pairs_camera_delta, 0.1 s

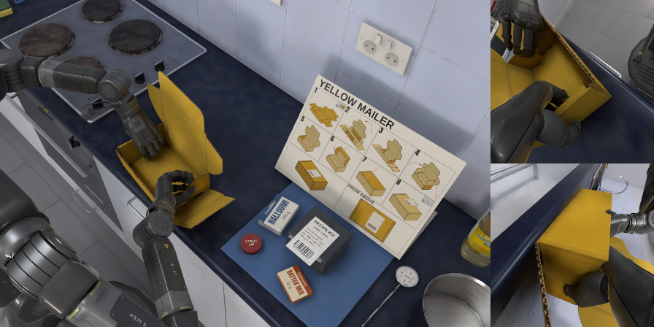R -152 64 1276, 68 -20 70, -65 -61 46, 0, tips 15 38 124, 21 51 126, 5 51 125, -13 49 120, -28 49 110. L -299 -44 1396, -1 41 91, -59 -74 33, 12, tips 15 -38 121, 21 -65 124, 4 -65 124, -12 -63 121, -27 -68 109. Base. Camera 1108, 1 -61 -80

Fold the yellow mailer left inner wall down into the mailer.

R: position x=+1 y=+1 z=+2 rotation rx=+0.0 ry=+0.1 rz=+0.0 grip=+1 thumb thumb_x=+5 thumb_y=+25 thumb_z=-11 index index_x=-2 index_y=-18 index_z=-8 middle middle_x=+0 middle_y=-6 middle_z=-3 ring ring_x=+0 ring_y=-2 ring_z=-1 little little_x=+0 little_y=+0 little_z=+0 | L: position x=-1 y=-1 z=+2 rotation rx=-4.0 ry=+2.3 rz=-1.8 grip=-12 thumb thumb_x=+3 thumb_y=-21 thumb_z=-9 index index_x=-1 index_y=+16 index_z=-5 middle middle_x=+0 middle_y=+9 middle_z=-2 ring ring_x=+1 ring_y=+5 ring_z=-1 little little_x=+0 little_y=+4 little_z=+0 | base forward=+0 left=+0 turn_left=+0.0
